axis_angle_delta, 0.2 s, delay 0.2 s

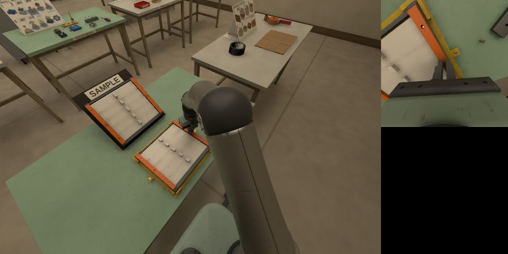R 341 489 51, 0 0 -100, 93 -37 0, 8. Base. Camera -11 197 711, 45 38 -81, 64 -77 0

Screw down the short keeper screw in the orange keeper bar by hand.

position: 0.0 0.0 0.0; rotation: -0.01 -0.01 1.00 1.0; gripper: 2.3
base: 0.0 0.0 0.0
